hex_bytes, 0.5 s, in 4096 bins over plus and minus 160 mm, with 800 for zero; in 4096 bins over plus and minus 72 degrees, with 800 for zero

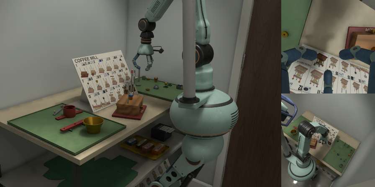R 42 368 1542, 0 100 -2, -62 -1 -78, 47, tips 0 -31 132, 28 15 133, -27 15 132. Base. Camera 563, 2 32 95, 100 -6 0

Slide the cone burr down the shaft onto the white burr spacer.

6712F9A0E8087FF7D7ABD800800800800800800800800800800800800
